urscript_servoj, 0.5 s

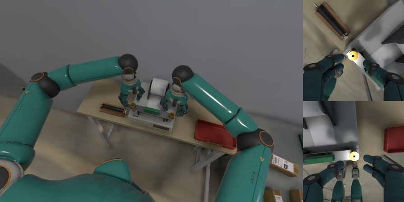R joints 85 44 -57 93 83 -101 157, 492 -107 953, 0 -1 -100, -4 -100 1, 41, tips 0 -29 146, 12 29 147, -12 29 147. L joints 86 43 -58 93 83 -99 -158, 490 89 950, 0 -1 -100, 71 -70 1, 41, tips 0 29 146, 12 -29 147, -12 -29 147. Torso joints 466. Base. Camera 107 -89 1586, 54 12 -84, 27 -96 4
servoj([1.4911, 0.7703, -0.9928, 1.6313, 1.4492, -1.7610, 2.7463]) # right
rq_move(171) # right
set_thumb([0.000, -0.029, 0.146]) # right
set_index([0.012, 0.029, 0.147]) # right
set_middle([-0.012, 0.029, 0.147]) # right
servoj([1.5002, 0.7431, -1.0074, 1.6280, 1.4488, -1.7327, -2.7591]) # left
rq_move(173) # left
set_thumb([0.000, 0.029, 0.146]) # left
set_index([0.012, -0.029, 0.147]) # left
set_middle([-0.012, -0.029, 0.147]) # left
set_torso([0.466])
set_base([0.000, 0.000, 0.0000])

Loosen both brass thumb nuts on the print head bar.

servoj([1.4274, 0.7562, -1.0195, 1.6152, 1.3886, -1.6985, 2.7197]) # right
rq_move(194) # right
set_thumb([0.000, -0.021, 0.145]) # right
set_index([0.012, 0.021, 0.147]) # right
set_middle([-0.012, 0.021, 0.147]) # right
servoj([1.4430, 0.7325, -1.0380, 1.6251, 1.3870, -1.6734, -2.7730]) # left
rq_move(191) # left
set_thumb([0.000, 0.023, 0.146]) # left
set_index([0.012, -0.022, 0.147]) # left
set_middle([-0.012, -0.022, 0.147]) # left
